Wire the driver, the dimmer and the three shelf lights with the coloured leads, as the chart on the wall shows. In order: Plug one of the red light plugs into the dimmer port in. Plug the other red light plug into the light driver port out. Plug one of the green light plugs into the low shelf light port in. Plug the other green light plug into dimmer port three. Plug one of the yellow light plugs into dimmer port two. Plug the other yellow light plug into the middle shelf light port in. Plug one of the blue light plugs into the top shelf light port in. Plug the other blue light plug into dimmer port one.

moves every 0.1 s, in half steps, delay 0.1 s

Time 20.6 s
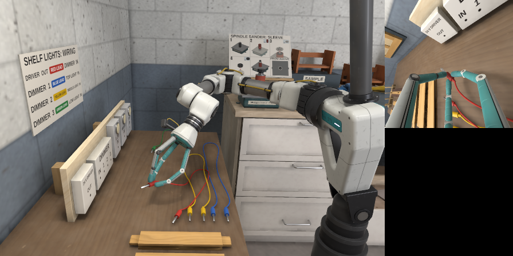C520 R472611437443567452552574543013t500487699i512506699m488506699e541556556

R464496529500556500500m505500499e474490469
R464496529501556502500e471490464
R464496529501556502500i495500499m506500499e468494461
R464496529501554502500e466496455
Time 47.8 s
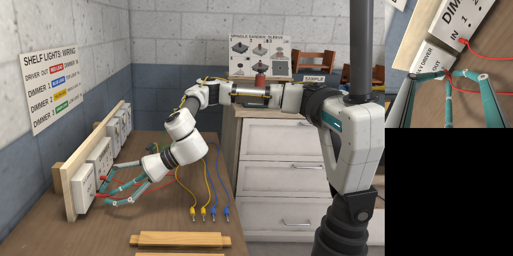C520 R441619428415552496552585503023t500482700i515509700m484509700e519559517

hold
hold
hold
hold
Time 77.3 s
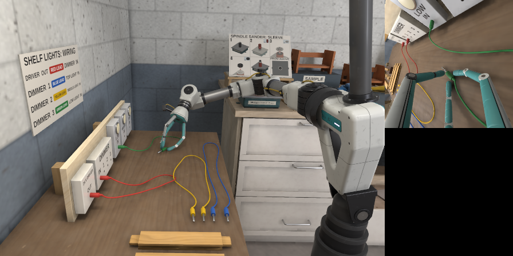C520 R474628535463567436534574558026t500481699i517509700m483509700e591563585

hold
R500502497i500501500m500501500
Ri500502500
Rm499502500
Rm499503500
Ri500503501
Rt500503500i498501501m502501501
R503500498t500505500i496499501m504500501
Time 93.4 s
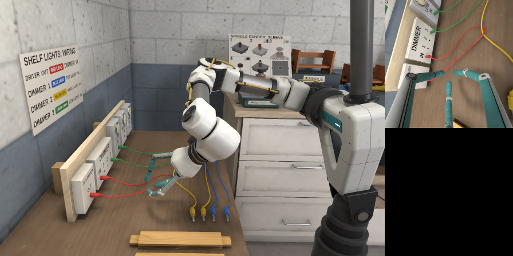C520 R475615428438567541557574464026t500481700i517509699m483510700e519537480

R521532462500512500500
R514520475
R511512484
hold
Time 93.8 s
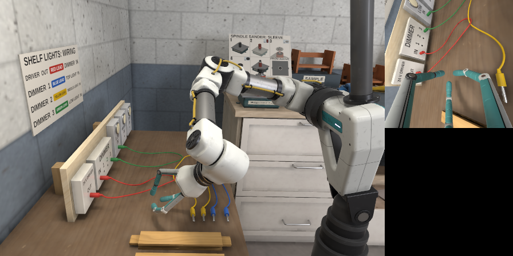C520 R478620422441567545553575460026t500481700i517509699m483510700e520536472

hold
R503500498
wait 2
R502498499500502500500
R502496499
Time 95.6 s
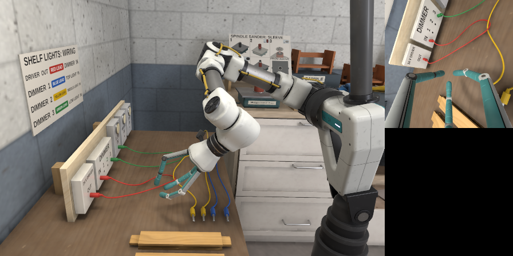C520 R482610424433572516570569484026t500481700i517509699m483510700e522526493

R518498517500446490500e518494607
R518496517500446490500
R518496517501448492500
R516496515501448492500
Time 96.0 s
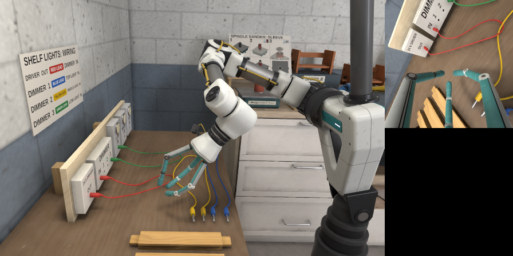C520 R485610426436576495576565507026t500481700i517509699m483510700e525525513

R516498515501448492500
R515496514502446493500
R515496516501446494500
R514496515500446497500e537526595
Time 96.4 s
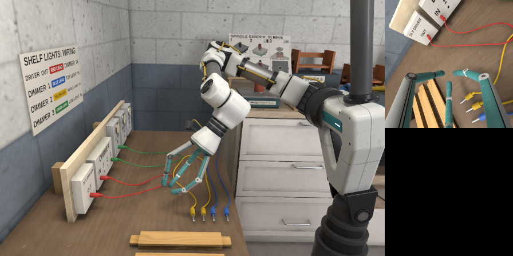C520 R487610427441579481574562526026t500481700i517509699m483510700e528527525

R515498516499448498500e539528596
R516498515498446501500e542528589
R516500515497448502500
R514498515495446504500
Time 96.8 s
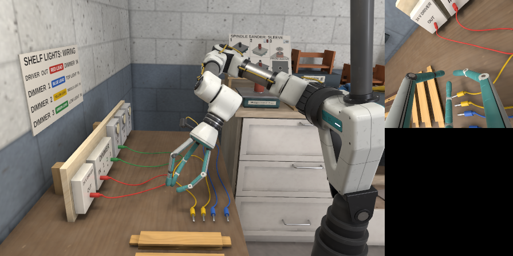C520 R490610429450579465565561546026t500481700i517509699m483510700e533530538

R514498515494446505500
R514498515494446505500
R514500515494448505500
R514500515492448506500
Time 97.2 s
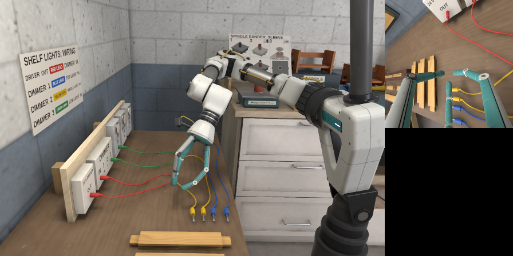C520 R492610431460577450548564560026t500481700i517509699m483510700e540536550

R512498513492448506500
R511498514489446506500
R511498514491446504500
R510500513490446503500
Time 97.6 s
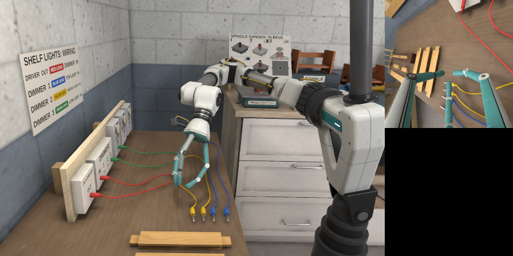C520 R495610432474574438529567568026t500481700i517509699m483510700e545545559

R511502512490446503500
R510504513490446503500
R511512512488446501500
R510518510490448500500
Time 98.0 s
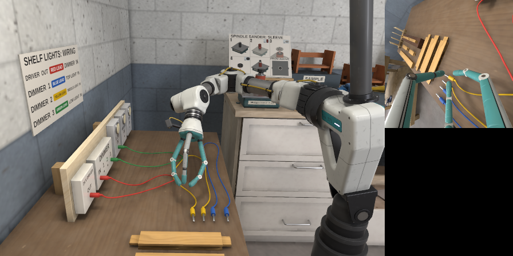C520 R498611434494570429507571570026t500481700i517509699m483510700e547558562

R509528508493452500500
R508534507493458500500e485542484
R508538504496466501500
R507538502497474500500
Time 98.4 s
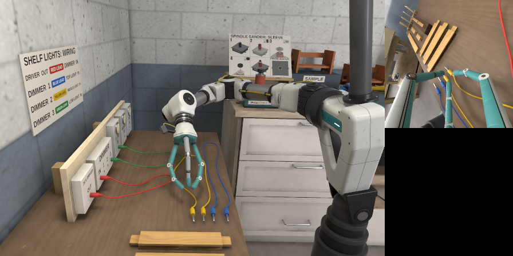C520 R500616436511567427490574567026t500481700i517509699m483510700e545565560

R506530501
R504522499500490500500
R503512500
R503506500501496502500
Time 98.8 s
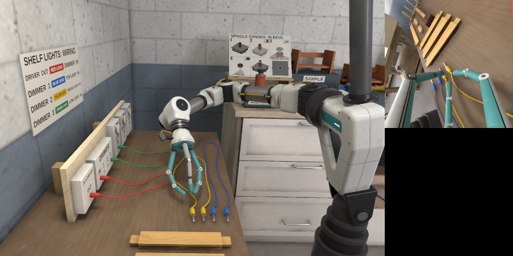C520 R501620436517567428486574565026t500481700i517509699m483510700e544568559

hold
R502500499
hold
hold
R504500492
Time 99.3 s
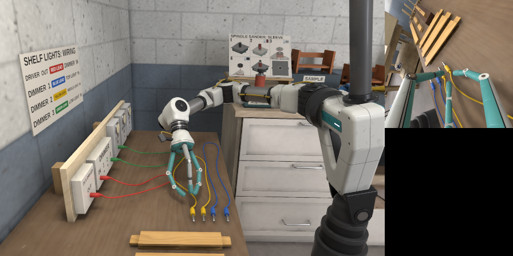C520 R501620436517567428485574565026t500481700i517509699m483510700e544568559

R505502484
R507506470
R510512460
R511518452
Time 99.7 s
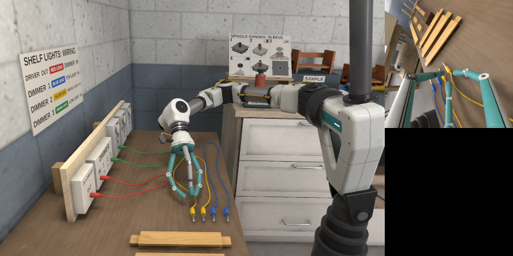C520 R501621434517567428485574566026t500481700i517509699m483510700e543568558

R512526449500498500500
R510528457
R508528467
R506522478
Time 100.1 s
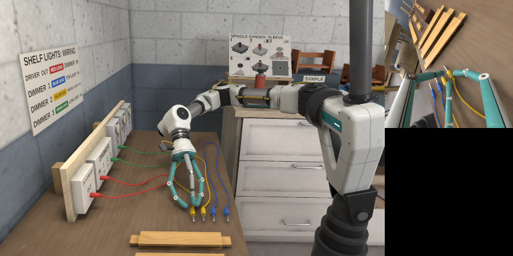C520 R503625427518567428484574565026t500481700i517509699m483510700e539570554

R505518486
R504512492
hold
hold
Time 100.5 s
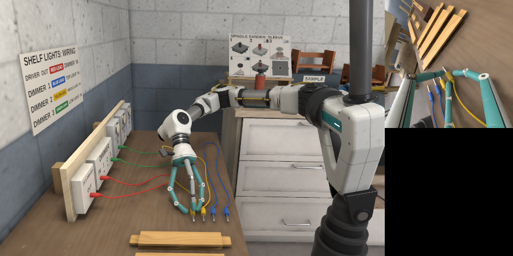C520 R503628425518567428484574565025t500481700i517509699m483509699e538572552

Ri500501500
hold
Ri500502501
Rm499502501
Ri500503501m499503501
Rt500503500i498501501m502501501
Rt500505500i495499500m504499500
Rt500505500m505498500
Rt500503499i496499499m504499499
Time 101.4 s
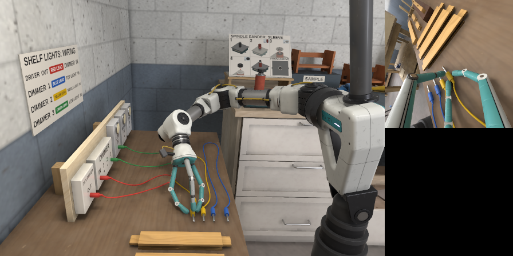C520 R503628425518567428484574565019t500484700i514507700m486507699e538572552

Rt500506498i493497497m508497497
hold
Ri493497498m507497498
hold
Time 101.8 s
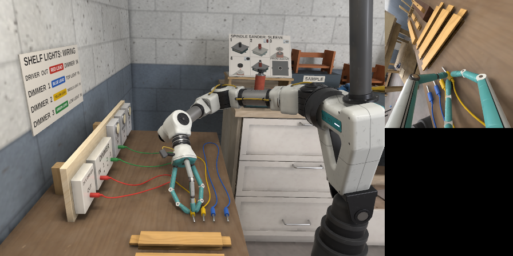C520 R503629425518567428484574565011t500490698i512505698m488505698e538572552

hold
hold
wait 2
R502496499
R502490499
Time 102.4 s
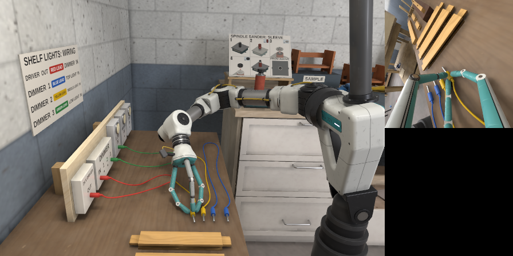C520 R503628425518567428484574565011t500490698i512505699m488505699e538572552

R502484499
R502474499m507499498
R503464498
R503454498e500478503
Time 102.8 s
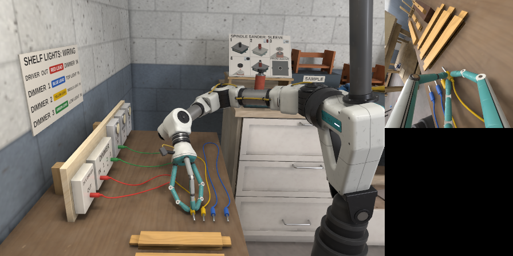C520 R503626425518567428484574565011t500490698i512505699m489505699e538571552

R503450498i493498498e500476503
R502458499e500480503
R502468499e501488502
Re501496502
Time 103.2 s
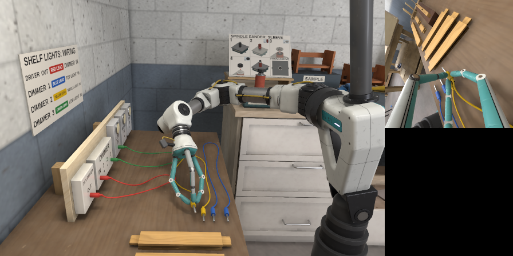C520 R503620425518567428484574565011t500490698i512505699m489505699e538568552

hold
Ri492499498
hold
hold
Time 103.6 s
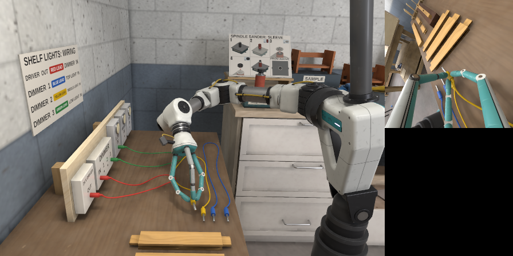C520 R503618425518567428484574565011t500490698i512505699m489505699e538567552

R500490507500504500500
R494482519500510500500
R488472541500518500500
R481464562500526500500
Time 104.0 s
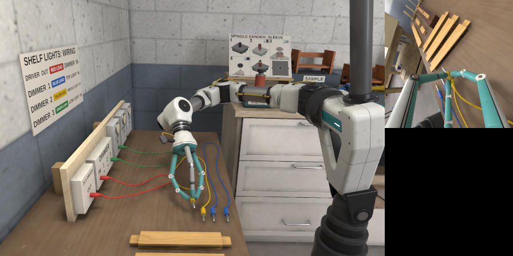C520 R502616427515567427487574566011t500490698i511505699m489505699e540566555

R474464585500536500500
R467468602500544500500e586478581
R464480615500550500500e593480580
R462488619500552500500e598484577
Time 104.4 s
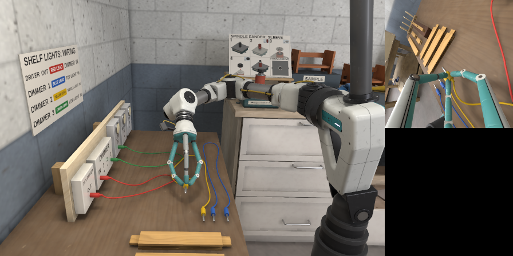C520 R497612439502567426498574567011t500490698i511505699m489505699e548564563

R462494619500552500500e601488571
R462496619500552500500
R462496619500552500500
R462498619501552502500i492498497
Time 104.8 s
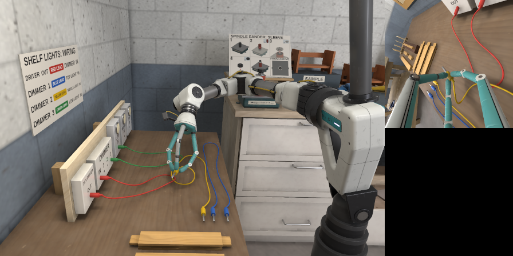C520 R489611460479567429519574564011t500490698i511505699m489505699e566561576

R459498618501552502500t500500501
R461498617503552500500
R461498617502552499500
R459498616502554499500t500500499i493499498
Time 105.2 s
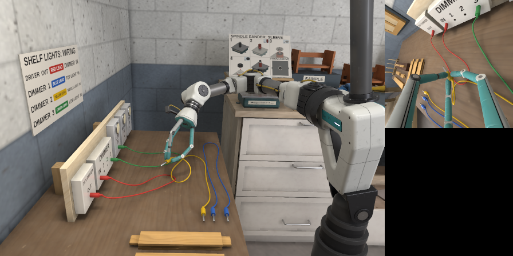C520 R482611477463567436534574558011t500490699i511505699m488505699e576560580

R459498616500554500500t500499500i495500499m505500499
R459496616501554502500t500497500i496500499m504501499
R458496614501552502500t500500499i495499499m505499499
R457496615501552502500t500502499i494498498m506498498
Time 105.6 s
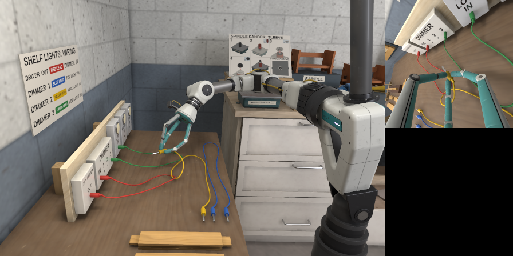C520 R474611499445567451550574545012t500488698i511505699m488505699e588559584

R457496615500552500500
R457496615500554500500
R457496615500554500500
R455496614501554502500
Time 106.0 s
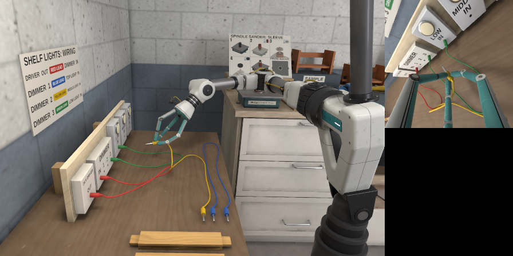C520 R466611518433567467561574529011t500490698i511505699m488505699e592559585

R454498612503554500500e498490501
R451500612503552500500
R449508598503546500500
R447518580500538500500
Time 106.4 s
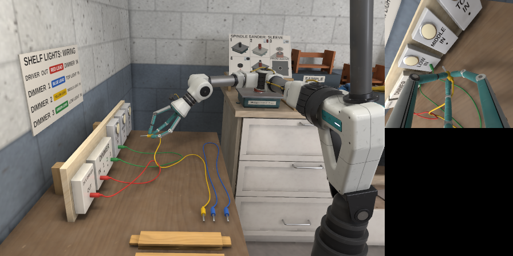C520 R458612536427567486566574512011t500490698i511505699m488505699e592558585

R454526552500526500500
R463528528m507499498
R476522511
R484516502
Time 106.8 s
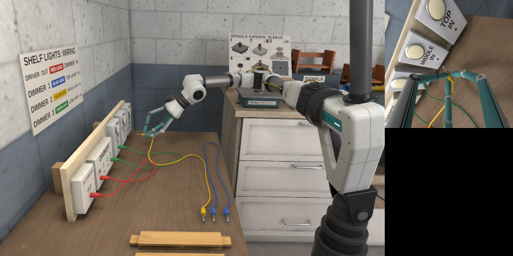C520 R452616544426567494567574504011t500490698i511505699m488504699e587558584

hold
R496504498
hold
hold
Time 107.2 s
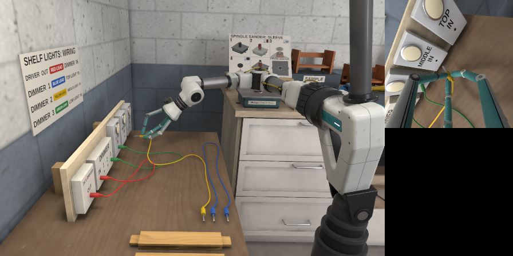C520 R450618544426567495567574504011t500490698i511505699m488504699e586558584

hold
R498496497
R493498498501496502500
R486498498501494502500
R478498501501490504500
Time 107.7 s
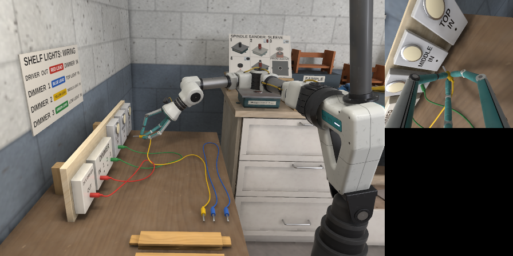C520 R449618544426567494567574505011t500490698i511505699m488504699e585558583

R471498502501490504500
R467498500499490506500
R470498500500492503500
R476498498t500501500i493497498m507498498
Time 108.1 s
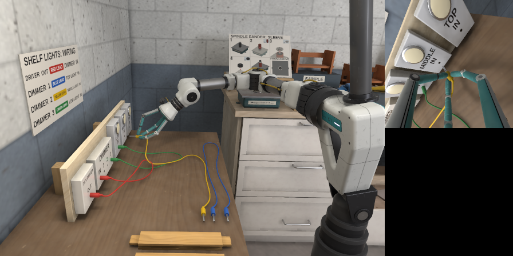C520 R444618544425565490565576509011t500490698i511505699m488504699e582559583

R480496497
R483496498
R483496498t500502500
R485496496
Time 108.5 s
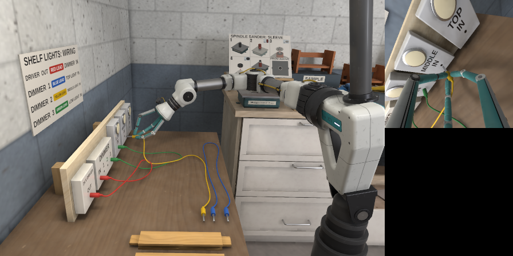C520 R441618544425565489565576509010t500490698i511505699m488504699e580559582

R485496496
R485496496t500501500m507499499
R482496499t500499500i496498499m505499499e478496491
R480498497t500495502i501501501m501502501
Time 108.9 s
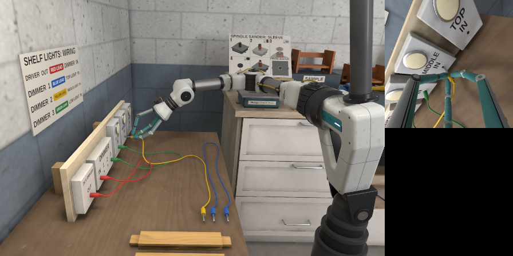C520 R439618544425565489565576509004t500492698i507503698m492504698e577559581

R486496498
R490496497t500497501
Ri501501500
hold
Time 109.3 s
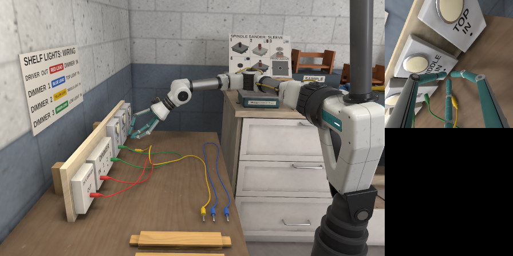C520 R436618544425565489565576509012t500487700i511506700m489506700e575558580

hold
R502496496
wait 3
R511492494500502500500t500498500i502501500m497502500
R522490489500504500500t500494500i506504500m494504500
R540486480500508500500t500494500
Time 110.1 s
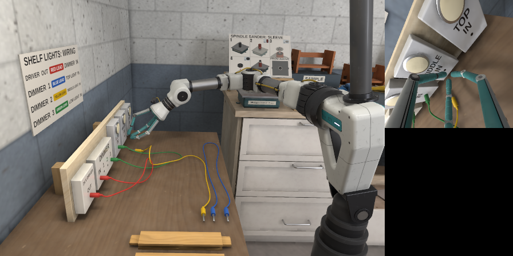C520 R436618544425565490565576509015t500486700i512507699m488507700e576558580

R560484470500512500500
R578488451500520500500
R589494435500526497500
R587502429500528497500
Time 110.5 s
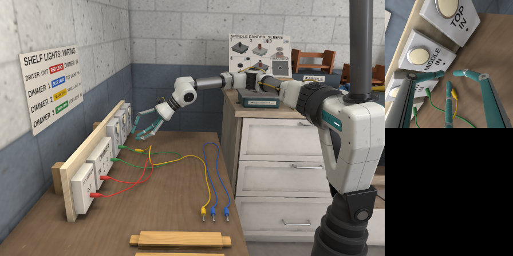C520 R445616539425565494565576504026t500481700i517510700m484510700e581557582

R577506432500528497500
R559508446500524497500
R543508458500518497500
R529504468502512499500
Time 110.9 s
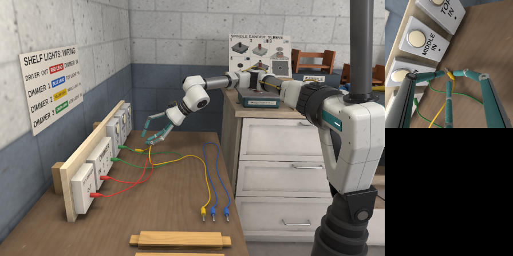C520 R456618530425566505566575495026t500481700i517510700m483510700e580557582

R519502478502508499500
hold
R507500492
hold
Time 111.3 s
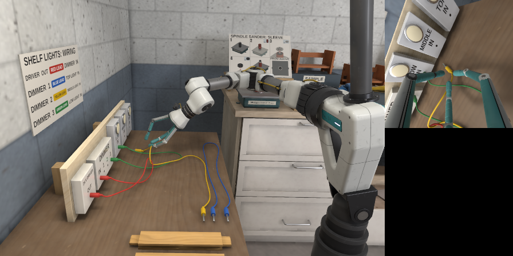C520 R459619528426567509566574493026t500481700i517510700m483510700e578557581

hold
hold
hold
R496500498500502500500
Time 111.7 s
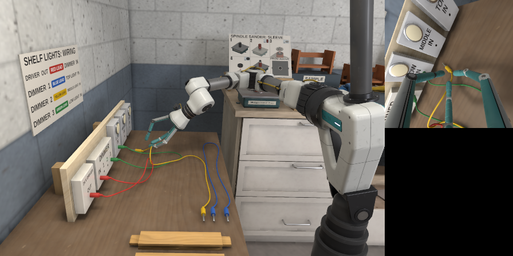C520 R459619527426567509567574493026t500481700i517510700m483510700e578557581

R487504500e490494497
R474510499500504500500
R463516500500504500500
R454524502500506500500
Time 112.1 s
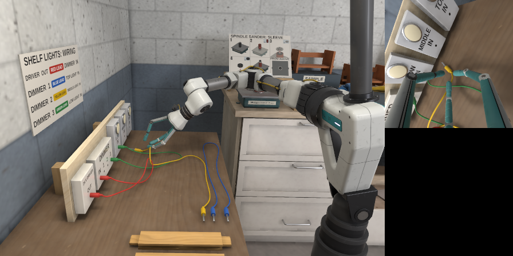C520 R456621528427567510567574492026t500481700i517510700m483510700e575556580

R451530502
R458532501500504500500
R470528500
R480522500
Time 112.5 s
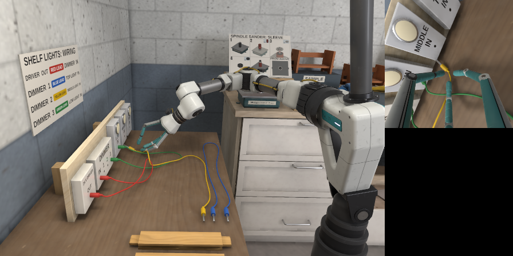C520 R449626528427567511567574490026t500481700i517510700m483510700e569557577

R489518498
R494512499
hold
R498504501
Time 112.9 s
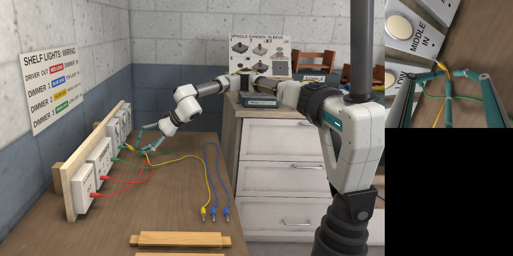C520 R448628528427567511566574490025t500481700i517510699m484507699e567558576

Rm498503501
Rm498504501
R500502500
Rm497505502
hold
Rm497506502
R500494500
R503482500m496507503
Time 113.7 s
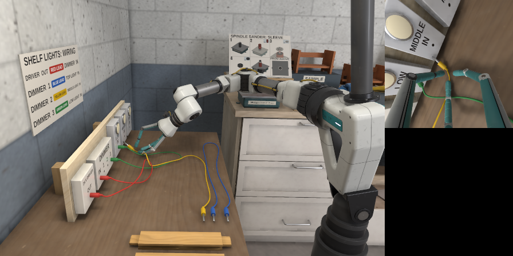C520 R448628528427567511566574490024t500481700i517509699m484507698e567558576

R512466499
R524452495m496506502
R544452492m498503500
R559462488m501497499e535488516
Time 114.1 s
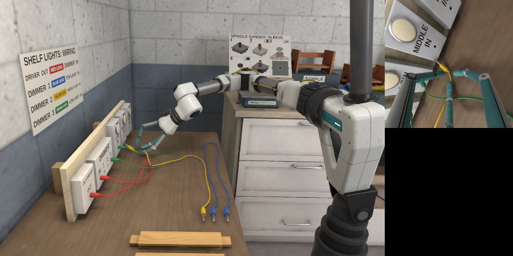C520 R449625528427567511567574490029t500481700i517510699m481514701e569557577

R560476490m503496499
R551486492
R537494492m502498499
R525496494
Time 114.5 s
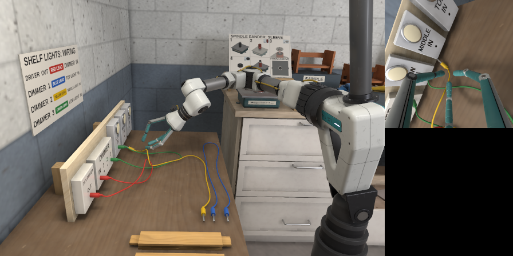C520 R457620527427567511566574490027t500481700i517510699m483511700e574556579

hold
R509496496
hold
hold
